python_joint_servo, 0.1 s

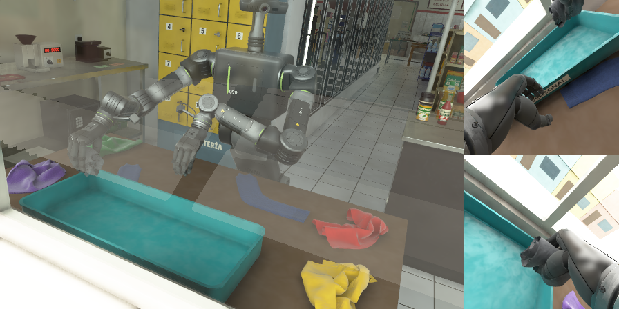R joints 57 26 -43 73 25 -60 31, 689 -212 966, 27 1 -96, 96 1 27, 13, tips 14 27 125, 21 55 126, 4 54 125, -13 48 122, -28 50 109. L joints 58 15 -68 108 23 -100 71, 458 -8 940, 3 0 -100, -100 0 -3, 50, tips 15 -14 124, 21 -79 125, 4 -79 125, -13 -80 122, -28 -82 109. Torso joints 327. Base. Camera 1406 612 1463, -84 -40 -38, -46 88 9
right.servo_j([0.999, 0.450, -0.742, 1.276, 0.440, -1.050, 0.547])
right.gripper.move(0.013)
right.move_thumb(0.014, 0.027, 0.125)
right.move_index(0.021, 0.055, 0.126)
right.move_middle(0.004, 0.054, 0.125)
right.move_ring(-0.013, 0.048, 0.122)
right.move_little(-0.028, 0.050, 0.109)
left.servo_j([1.014, 0.262, -1.185, 1.876, 0.401, -1.742, 1.240])
left.gripper.move(0.050)
left.move_thumb(0.015, -0.014, 0.124)
left.move_index(0.021, -0.079, 0.125)
left.move_middle(0.004, -0.079, 0.125)
left.move_ring(-0.013, -0.080, 0.122)
left.move_little(-0.028, -0.082, 0.109)
torso.move(0.327)
base.move(0.000, 0.000, 0.000)

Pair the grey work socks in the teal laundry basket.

right.servo_j([1.003, 0.445, -0.744, 1.263, 0.441, -1.046, 0.544])
right.gripper.move(0.000)
right.move_thumb(0.015, 0.031, 0.124)
right.move_index(0.021, 0.053, 0.125)
right.move_ring(-0.013, 0.047, 0.121)
left.servo_j([1.015, 0.261, -1.184, 1.868, 0.403, -1.737, 1.236])
left.move_little(-0.027, -0.081, 0.109)
